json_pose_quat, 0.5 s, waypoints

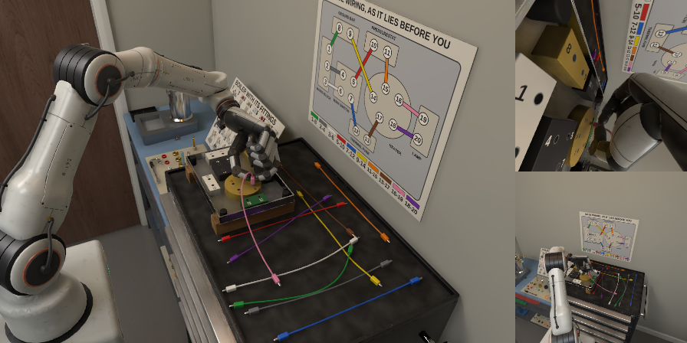R 573 101 87, -44 -74 -51, 86 -51 0, 0, tips 25 53 154, 26 79 156, 9 64 89, -14 61 79, -32 60 72. Base. Camera 238 -651 740, 34 72 -60, 91 -42 0
{"arm": {"position": [0.573, 0.101, 0.087], "rotation": [0.243, 0.756, 0.432, -0.428], "gripper": 0.000, "thumb": [0.025, 0.053, 0.154], "index": [0.026, 0.079, 0.156], "middle": [0.009, 0.064, 0.089], "ring": [-0.014, 0.061, 0.079], "little": [-0.032, 0.060, 0.072]}, "base": [0.000, 0.000, 0.000]}

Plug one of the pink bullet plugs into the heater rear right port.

{"arm": {"position": [0.575, 0.103, 0.085], "rotation": [0.242, 0.756, 0.432, -0.428], "thumb": [0.027, 0.063, 0.150], "index": [0.028, 0.069, 0.151], "little": [-0.031, 0.059, 0.073]}}
